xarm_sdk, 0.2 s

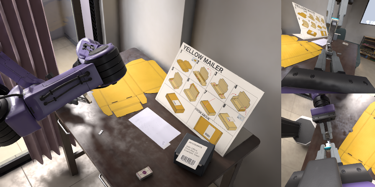R 445 28 158, -14 28 -95, 91 42 0, 19. L 430 58 69, 43 -91 0, -91 -43 1, 18. Base. Camera -12 -823 957, 51 54 -67, 73 -69 0
right.set_servo_cartesian([445.3, 28.1, 158.1, -179.8, -18.3, 115.1])
right.set_gripper_position(168)
left.set_servo_cartesian([430.4, 57.9, 68.7, 119.9, -89.6, -4.7])
left.set_gripper_position(159)
base.move(0.0, 0.0, 0.0)

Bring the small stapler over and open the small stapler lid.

right.set_servo_cartesian([462.6, -8.2, 167.3, -180.1, -18.1, 115.2])
right.set_gripper_position(145)
left.set_servo_cartesian([429.9, 57.8, 69.1, 101.2, -89.6, 13.7])
left.set_gripper_position(81)
base.move(0.2, 0.0, 0.0)
